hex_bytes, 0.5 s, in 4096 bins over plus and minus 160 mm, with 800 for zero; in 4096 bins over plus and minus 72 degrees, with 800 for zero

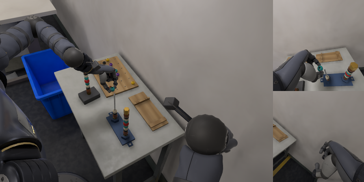R 216 510 266, 0 100 0, 78 0 62, 21, tips 16 22 106, 17 73 107, 6 44 74, -10 40 66, -22 39 59. L -67 660 616, 28 93 -25, -66 0 -75, 8, tips 15 -30 124, 15 -62 126, 6 -45 63, -11 -43 56, -22 -42 51. Base. Camera 895, 5 74 67, 100 -6 0

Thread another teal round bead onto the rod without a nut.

800800800800800800C7B80080080080080080080080080080080080080080080088D818886800800800FFF800800800800800800800800800800800800800800800800800800
